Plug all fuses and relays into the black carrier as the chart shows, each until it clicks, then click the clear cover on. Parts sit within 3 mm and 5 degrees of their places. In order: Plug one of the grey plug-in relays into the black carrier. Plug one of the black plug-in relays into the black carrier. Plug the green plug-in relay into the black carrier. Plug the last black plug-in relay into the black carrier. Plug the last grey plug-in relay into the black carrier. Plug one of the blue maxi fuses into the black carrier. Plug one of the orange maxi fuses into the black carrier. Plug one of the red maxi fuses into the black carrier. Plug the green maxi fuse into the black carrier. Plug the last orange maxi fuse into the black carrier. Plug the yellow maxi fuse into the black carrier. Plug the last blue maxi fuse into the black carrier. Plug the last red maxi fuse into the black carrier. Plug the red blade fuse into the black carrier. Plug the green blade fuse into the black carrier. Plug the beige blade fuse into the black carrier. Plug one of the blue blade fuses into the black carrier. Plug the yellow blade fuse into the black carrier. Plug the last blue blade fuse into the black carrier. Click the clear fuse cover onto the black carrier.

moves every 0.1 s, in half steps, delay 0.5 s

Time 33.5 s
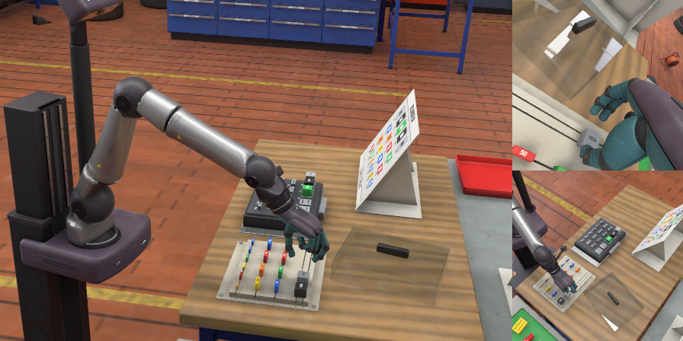C524 R535713604500600500598500481041t515519624i524575625m506574625r490540566l478539560e433629642

hold
hold
hold
hold
R499500502t500504500i500496500m500496500
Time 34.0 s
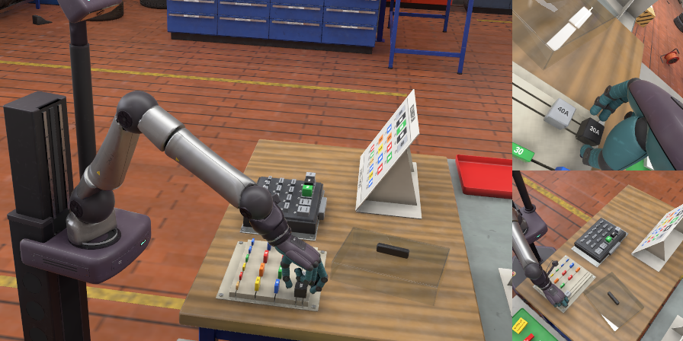C524 R533723591500600500598500481041t515519624i524575625m506574625r490540566l478539560e436634633

hold
Rt500504500i500496500m500496500
R500500500t500503500i500496500m500496500
Rt500503500i500496500m500496500
Rt500503500i500496500m500496500
Rt500503500i500496500m500496500
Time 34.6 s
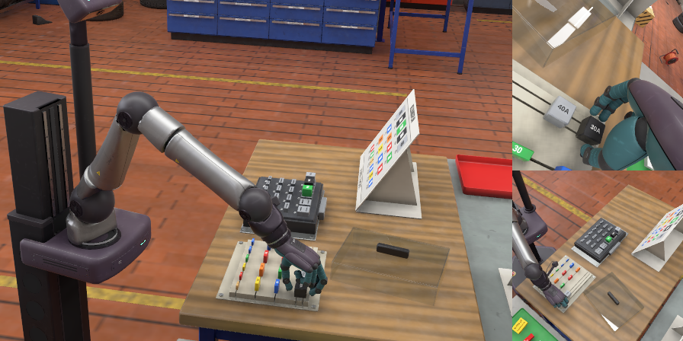C524 R533723591500600500598500481035t515522624i524572625m506571625r490540566l478539560e436634633

Rt500503500i500496500m500496500
Rt500499500i500498500m500501500
Rt501511498i499496499m500496499r500500499l501501499
Rt502523493i499491497m500491496r500500497l501500497
Rt503531489i498486495m499486494l501501497
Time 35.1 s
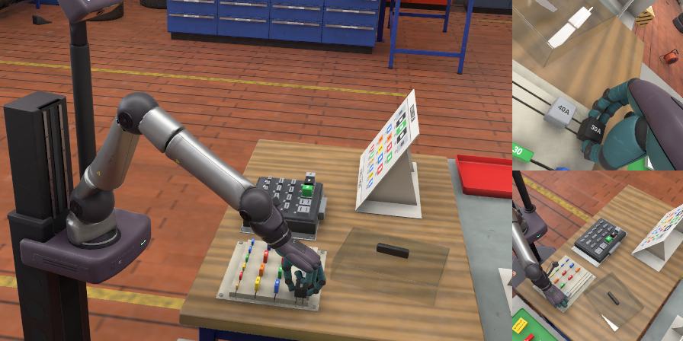C524 R533723591500600500598500481026t515525624i524566625m506566625r490540566l478539560e436634633

R497488501t503529489r500500497
R497468501t503529489i498485495m499485494r500500497l501500498
R499442513l500500498
R501418533r500500497l500500498
R505416566
R508430597r500501497l500501498
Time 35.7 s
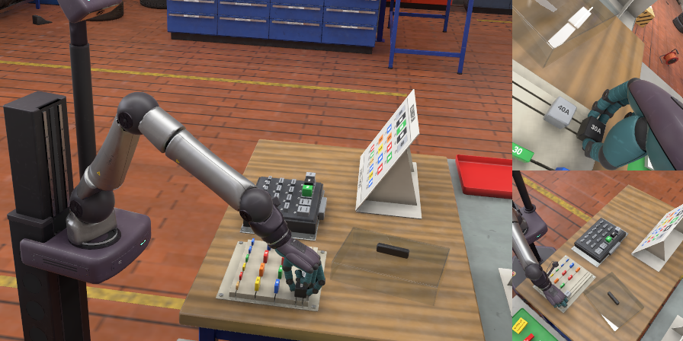C524 R533723591500600500598500481022t515528624i524565625m506565625r490540563l479539557e436634633

R510454624
R510474636
R511486643r499501498l500501498
R513492644
R512494646
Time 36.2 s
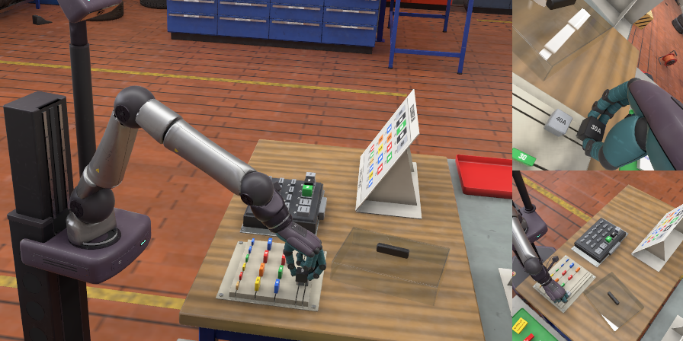C524 R534711597500600500598500481022t515528624i524565625m506565625r490540559l479540554e432630640

R512496646
R512496646r500501499
R512496646
R513496644
R512496646
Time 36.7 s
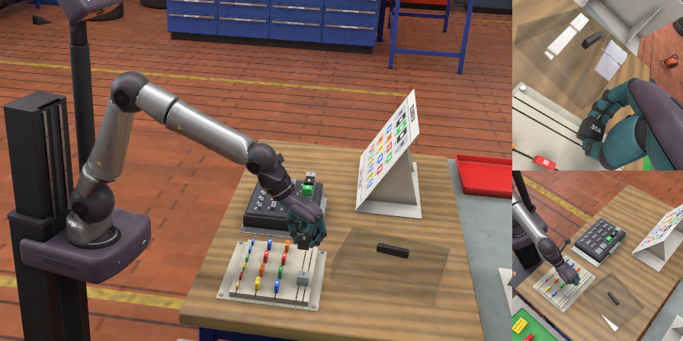C524 R537707624500600500598500481022t515528624i524565625m506565625r490542556l478541551e429626652

R512496646
R512496646
R513496644
R512496642
R510504622
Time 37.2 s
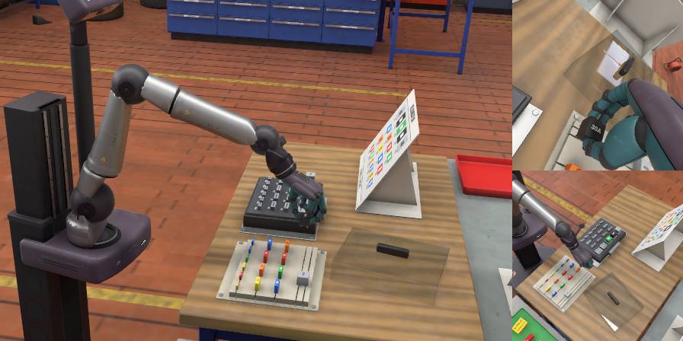C524 R539707652500600500598500481022t515528624i524565625m506565625r490543556l478542551e429625663

R505514594
R503518558
R499514530
hold
hold
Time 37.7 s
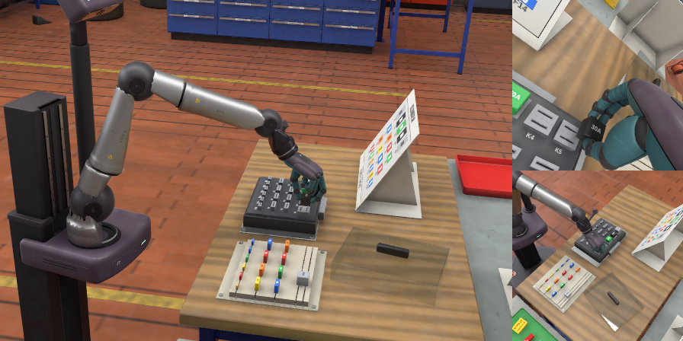C524 R542706681500600500598500481022t515528624i524565625m506565625r490543556l478542551e432627672

hold
R498498499
hold
hold
R499500497503500499500
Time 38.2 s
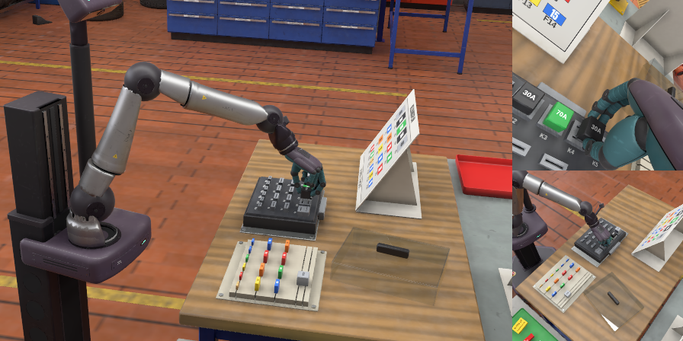C524 R543709691500600500598500481022t515528624i524565625m506565625r490543556l478542551e433628675

R498502496505500499500
R498504496
R498506496
R498508499
R498512499
R497520498
R495530497
